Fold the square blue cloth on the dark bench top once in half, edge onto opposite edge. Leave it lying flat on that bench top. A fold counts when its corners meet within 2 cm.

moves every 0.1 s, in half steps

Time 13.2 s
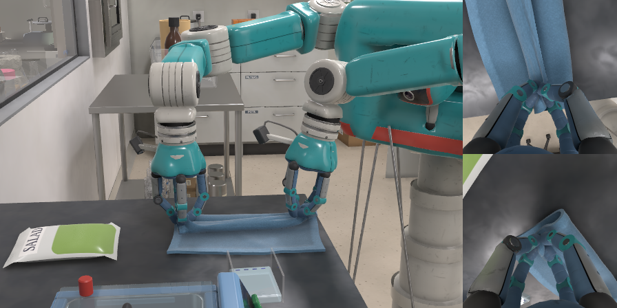C517 R479591457501600500599499517005t500493623i509500624m500512623r491500622e488533530 L527592462478597496440489580000t500503620i505500625m500490621r490500621e600520429

R496508498 L508510498
hold
R494496502500502502500
hold
hold
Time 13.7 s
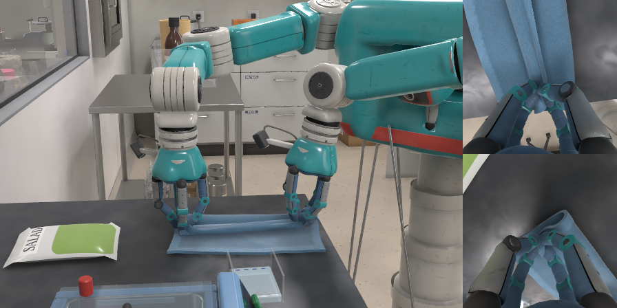C517 R479592457500600500598500517005t500493623i509500624m500512623r491500622e489534529 L527593462479598496440490579000t500503620i505500625m500490621r490500621e600521429

R494488508 L506490508
R494480514 L506482514
R491470524 L503472522498500498500
R491466528 L501468522
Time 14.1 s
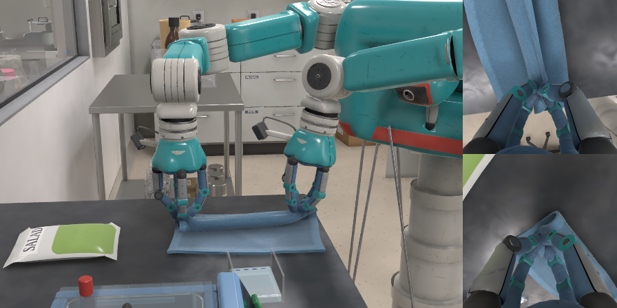C517 R479589460500600500598500517005t500493623i509500624m500512623r491500622e487533531 L527589465479598496440490579000t500503620i505500625m500490621r490500621e599519430

R485478521 L496480506
R482496507 L494500488
R484512493 L499516478
R490520488 L503522480
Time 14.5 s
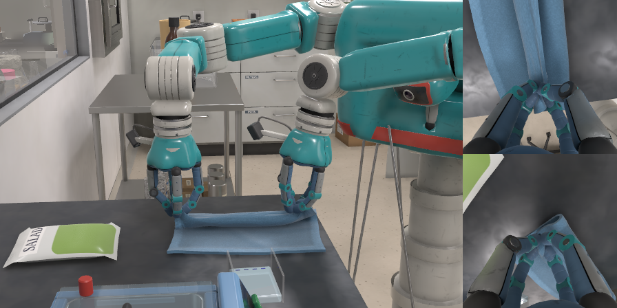C517 R477589460500600500598500517005t500493623i509500624m500512623r491500622e486532533 L525590462479598496440491579000t500503620i505500625m500490621r490500621e599520431

R494516490 L504520486
R494510494 L506514492
hold
R494498502
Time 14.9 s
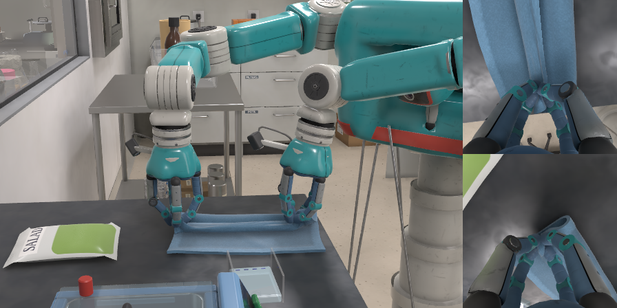C517 R477592459500600500599500517005t500493623i509500624m500512623r491500622e487534531 L525593460479598496440490580000t500503620i505500625m500490621r490500621e599522430

hold
hold
R502496502500500500500 L502498502500500500500
hold
R498496502
L504496500
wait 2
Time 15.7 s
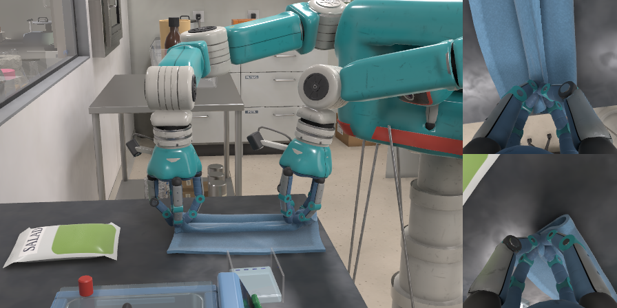C517 R477592459501600500598499518005t500493623i509500624m500512623r491500622e488534531 L525593460478598496440490580000t500503620i505500625m500490621r490500621e599522430

hold
R502496502500500500500 L502498502500500500500
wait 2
L502496500
R502496502
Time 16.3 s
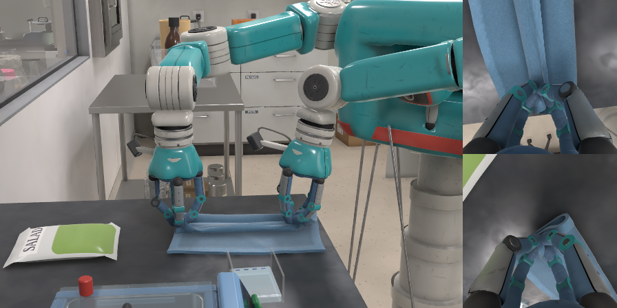C517 R478592459501600500598499518005t500493623i509500624m500511623r491500622e487534531 L525593460478597496440490580000t500503620i505500625m500490621r490500621e599522430

L502498502
hold
hold
hold
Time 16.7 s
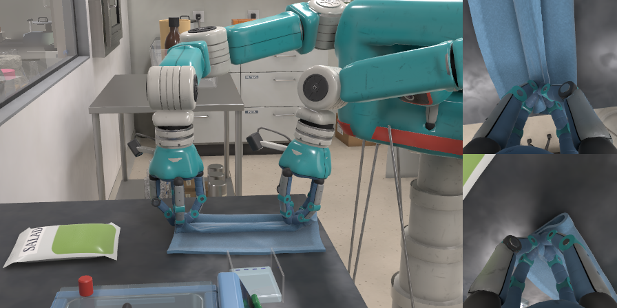C517 R478592459501600500598499518005t500493623i509500624m500511623r491500622e487534531 L525593460478598496440490580000t500503620i505500625m500490621r490500621e599522431

R492498502484502501500 L506496502486500498500
R488498504470502501500t500524481i467500470m500467472r531500472 L508494504470500497500t500483486i467500466m500528477r530500475
R490498508466502501500t500504493i488500489m500487490r510500490 L506494506464500497500t500501497i490500487m500509493r510500492
R494496506464500501500t500484499i513500498m500511499r487500499 L506496504464500497500t500520502i517500497m500487501r488500500
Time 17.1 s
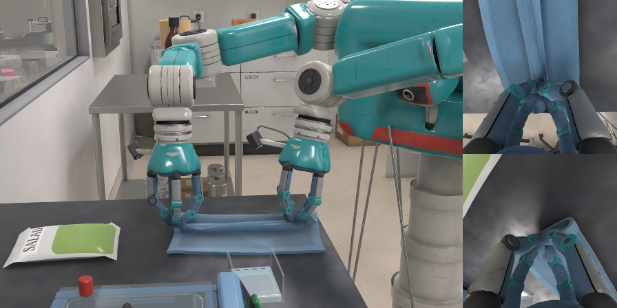C517 R477592459500598480599503517008t500492622i511500623m500513622r490500622e483536540 L525593460480595476440507580003t500505619i506500623m500489621r489500621e596518435

R498496504464500501500t500478500i519500500m500517501r480500501 L506496502466500499500t500520503i524500499m500481502r482500502
R498494504466500499500t500477501i520500501m500518501r478500502 L502494504468500499500t500526504i526500500m500479503r480500502
R502494504474500499500t500488501i514500501m500513501r486500502 L500492504478500499500t500513502i516500501m500487502r487500502
R502494500484500499500t500497500i505500500m500505500r495500500 L500494500490500500500t500505501i506500501m500496501r495500501
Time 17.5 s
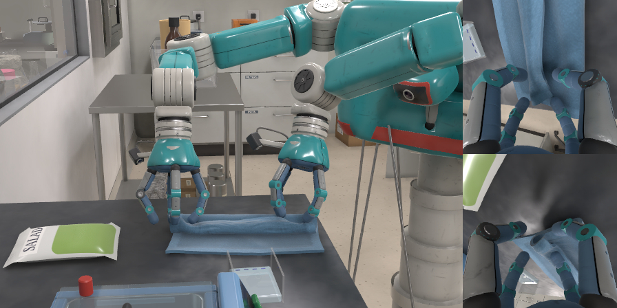C517 R476592459500591459599507515047t500469623i530500623m500530623r470500623e479539553 L525592460480589458440523577047t500530623i530500622m500470623r470500623e591515443

R504494492t500502500m500500501 L502496492t500499500i500500501
R503494484498500500500t500502500i499500500m500498500r501500500 L502494486r501500500
R503494476 L503494478
R503494470m500499500 L503496472
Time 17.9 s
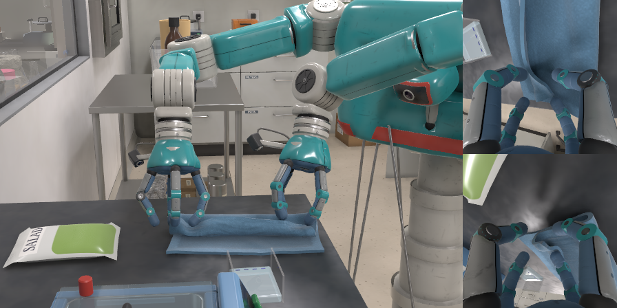C517 R476591455500591458599507515044t500471623i529500623m500529623r471500623e479540551 L526591456480589458440523577045t500529623i529500623m500471623r471500623e592515441

R501494462r501500500 L503496466
R502492456 L501494460
R502488452 L502492454
R504482450 L504486452
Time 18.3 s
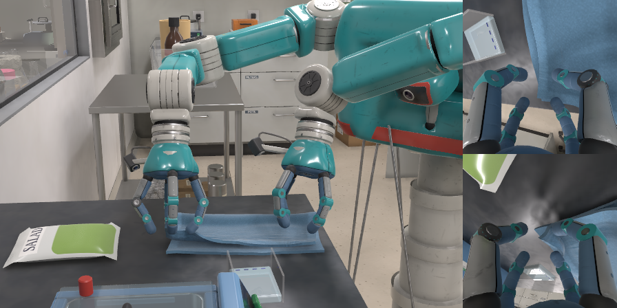C517 R476590445501591458599506515044t500471623i529500623m500529623r471500623e483539541 L526590447480589458440523577044t500529623i529500623m500471623r471500623e595515437

R503462460 L503468458
R503442476 L503450468
R502428502506500500500 L504434490502500500500
R505426526512500500500 L506426512508500500500
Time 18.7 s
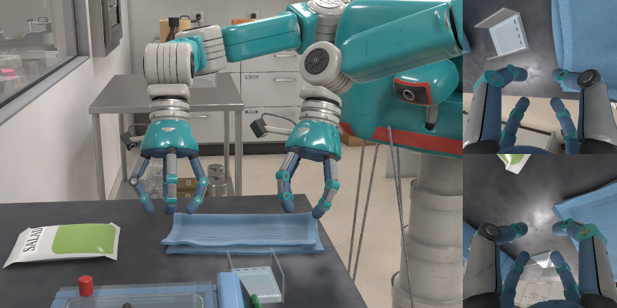C517 R477577442501592461599506516044t500471623i529500623m500529623r471500623e485534535 L527579442480589460440522577044t500529623i529500623m500471623r471500623e599509433

R508430546518500501500 L511426530514500500500
R512438560522500501500 L518432545518500501500
R516444567522500501500 L524438551520500501500
R519450573520500501500 L532442553520500501500
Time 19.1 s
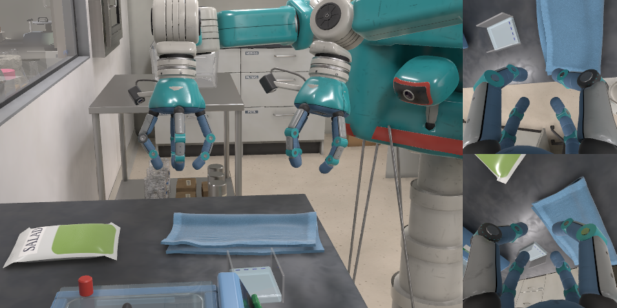C517 R480565455500597475599504516044t500471623i529500623m500529623r471500623e482524539 L531566451480594472440511580044t500529623i529500623m500471623r471500623e603501431

R523458577516500501500 L540450553518500501500
R527464579512500500500 L548458552514498500500
R531472575508500500500 L556466546
R532478569 L559474536502500500500
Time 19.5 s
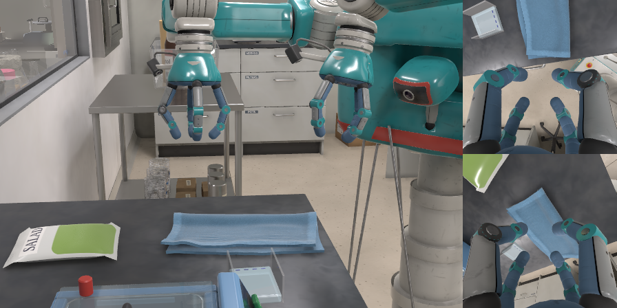C517 R486558472499598482599504517044t500471623i529500623m500529623r471500623e478520550 L542557462479596480440504580044t500529623i529500623m500471623r471500623e608495428

R526486551 L549486524
R519494533500500498500 L534494511
R511498516 L516498505
L506498502
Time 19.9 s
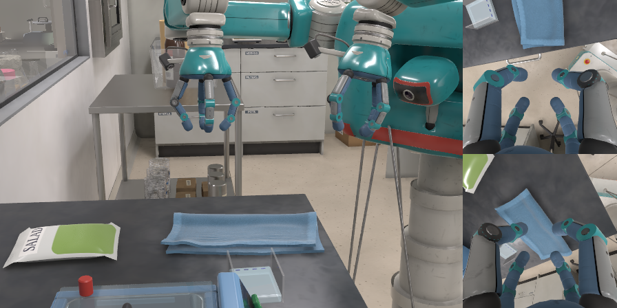C517 R489557478500598482599503516044t500471623i529500623m500529623r471500623e476519557 L548556464479596480440503580044t500529623i529500623m500471623r471500623e612493426

hold
hold
hold
hold
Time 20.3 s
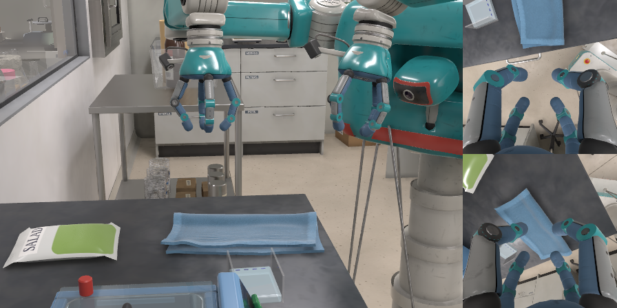C517 R489557478500598482599503516044t500471623i529500623m500529623r471500623e476519557 L548556464479596480440504580044t500529623i529500623m500471623r471500623e612493426

hold
hold
hold
hold
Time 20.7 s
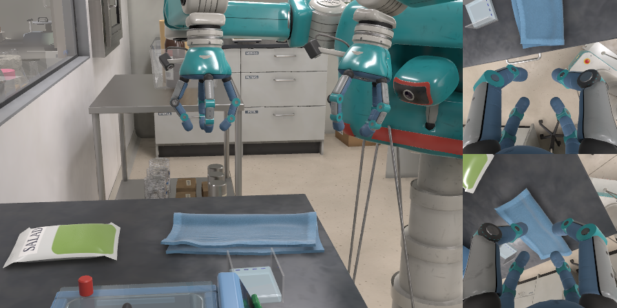C517 R489557478500598482599503516044t500471623i529500623m500529623r471500623e476519557 L548556464479596480440504580044t500529623i529500623m500471623r471500623e612493426

done
